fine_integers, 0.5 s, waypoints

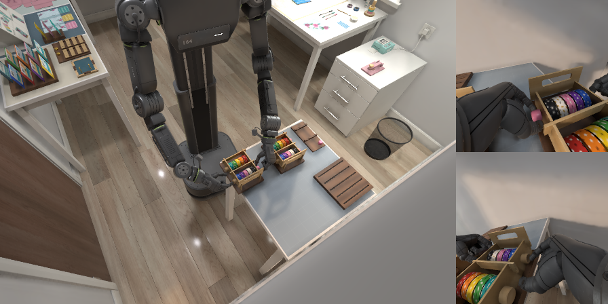R 478 -54 41, -12 86 -49, 99 14 0, 21, tips 12 16 104, 13 63 105, 6 36 62, -8 34 56, -18 33 50. L 479 91 42, 9 -58 -81, -99 -15 0, 11, tips 13 -23 104, 13 -55 105, 5 -37 53, -9 -36 47, -18 -35 42. Base. Camera 903 -245 986, -49 22 -84, 39 92 1
47835,-5365,4061,-14485,-16659,-8406,2144,1209,1551,10436,1266,6271,10546,561,3640,6244,-826,3376,5579,-1812,3280,5037,47907,9111,4159,20149,-17310,6517,1056,1264,-2289,10396,1331,-5491,10452,543,-3720,5304,-866,-3577,4675,-1830,-3489,4247,0,0,0

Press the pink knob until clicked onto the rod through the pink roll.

47757,-5549,4061,-14438,-16801,-8357,2141,1250,1531,10445,1312,6314,10534,546,3657,6252,-839,3368,5488,-1783,3345,5000,46038,10340,4359,19937,-17641,6362,1391,1253,-2059,10496,1232,-5826,10554,544,-3646,6132,-854,-3495,5301,-1746,-3266,4901,-20,-24,-2
